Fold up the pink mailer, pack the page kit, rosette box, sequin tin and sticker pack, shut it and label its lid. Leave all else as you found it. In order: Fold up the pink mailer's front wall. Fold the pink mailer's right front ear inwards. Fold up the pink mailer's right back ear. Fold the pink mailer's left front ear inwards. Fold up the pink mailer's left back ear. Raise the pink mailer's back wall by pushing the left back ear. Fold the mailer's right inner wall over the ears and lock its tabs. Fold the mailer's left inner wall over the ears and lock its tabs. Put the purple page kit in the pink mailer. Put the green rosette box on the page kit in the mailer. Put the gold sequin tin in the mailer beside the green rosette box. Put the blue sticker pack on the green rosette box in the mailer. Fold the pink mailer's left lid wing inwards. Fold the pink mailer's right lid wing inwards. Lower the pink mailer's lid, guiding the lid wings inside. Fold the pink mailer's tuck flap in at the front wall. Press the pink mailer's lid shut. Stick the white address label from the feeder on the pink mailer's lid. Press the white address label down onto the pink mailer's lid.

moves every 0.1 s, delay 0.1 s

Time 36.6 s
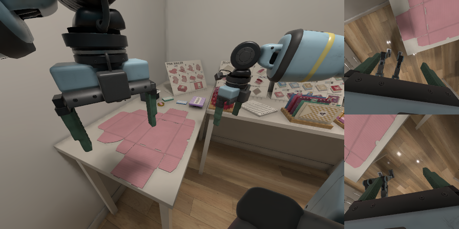C530 R552558345500600500583500556110e617508304 L476535296500600500582500558110e425501244 E465531

hold
B500498500
B500493500
B499485500
B498478500
B498473499
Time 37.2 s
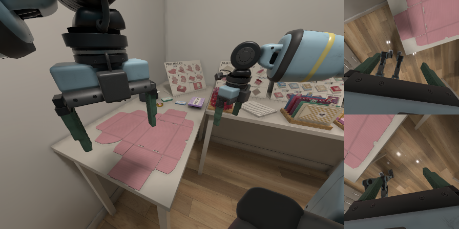C530 R552557345500600500583500556110e617508303 L476535296500600500582500558110e424501243 E465531

B498469499
B498467500
B498467500
B498468500
B498471499
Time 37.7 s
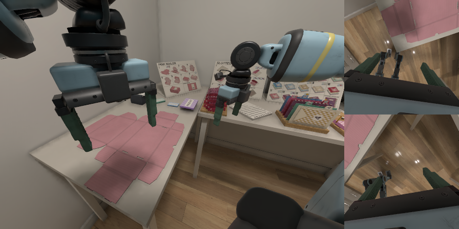C530 R552558345500600500583500556110e615508303 L476535296500600500582500558110e423501243 E465531

B498475499
B499481500
B499488500
hold
B500498501
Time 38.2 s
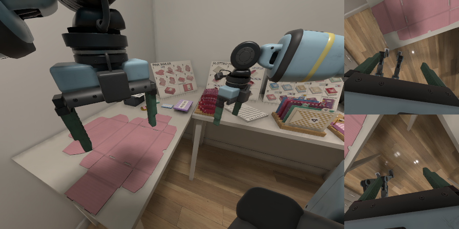C530 R552558345500600500583500556110e617508303 L476535296500600500582500558110e424501243 E465531

B501497503
B502493505
B502489508
B503486510
B504483512
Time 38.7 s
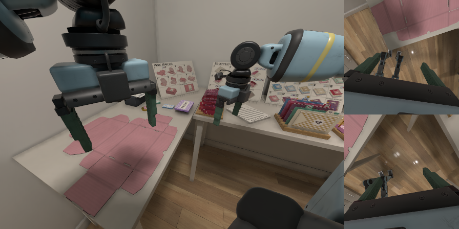C530 R552558345500600500583500556110e617508303 L476535296500600500582500558110e424501244 E465531

B504481513
B504479515
B505476517
B506474519
B506472521
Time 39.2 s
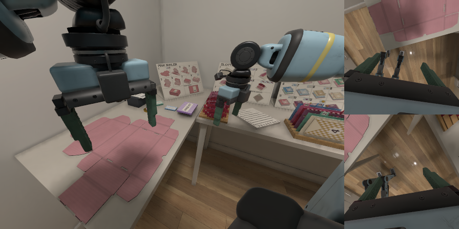C530 R552557345500600500583500556110e617508302 L476535296500600500582500558110e424501244 E465531

B507469522
B507467523
B508466524
B508465526
B509463527
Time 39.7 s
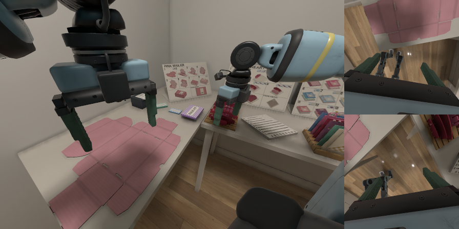C530 R552558345500600500583500556110e617508301 L476535296500600500582500558110e424501243 E465531

B509462528
B509461528
B509461528
B509460529
B509460529
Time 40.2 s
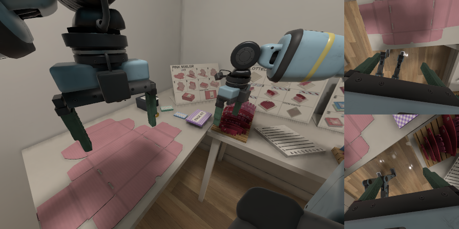C530 R552558345500600500583500556110e617508301 L476535296500600500582500558110e423501243 E465531

B509461529
B509461528
B509461528
B509462527
B508463527
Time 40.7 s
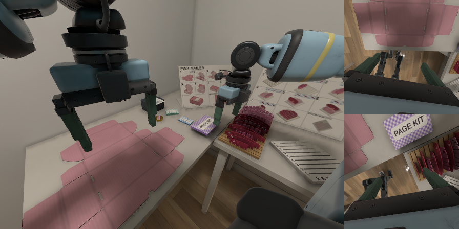C530 R552558345500600500583500556110e617508301 L476535296500600500582500558110e424501243 E465531

B508464526
B508465526
B508467524
B507469522
B506471521
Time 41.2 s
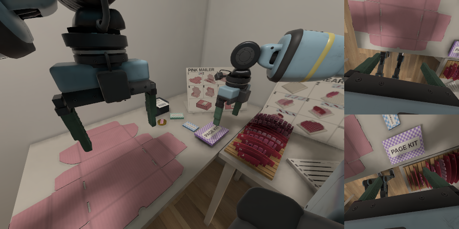C530 R552558345500600500583500556110e617508302 L476535296500600500582500558110e424501243 E465531

B506473520
B505475518
B505477516
B504480514
B504483512
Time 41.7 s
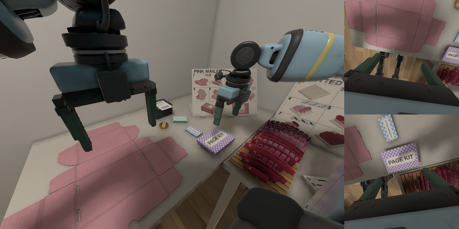C530 R552558345500600500583500556110e617508302 L476535296500600500582500558110e424501243 E465531

B503486510
B502489508
B502492506
B501495504
hold
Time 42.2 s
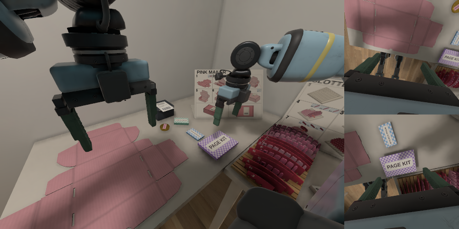C530 R552558345500600500583500556110e617508303 L476535296500600500582500558110e424501243 E465531

hold
hold
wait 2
R500499500 L500499500
R500494500e500493499 L500494499e500501503
R500486500e500485498 L500486499e500499505
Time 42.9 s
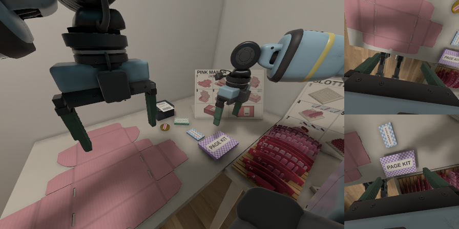C530 R552558345500600500583500556110e617508304 L476535296500600500582500558110e425501244 E465531

R500480499e500478497 L500480500e502494505
R500476499e499475496 L500476500e504489503
R500474500e499476496 L501474500e505487502
R500477501501500500500e499478497 L501477499e504486501
R500481500e500479498 L500481500e502485500
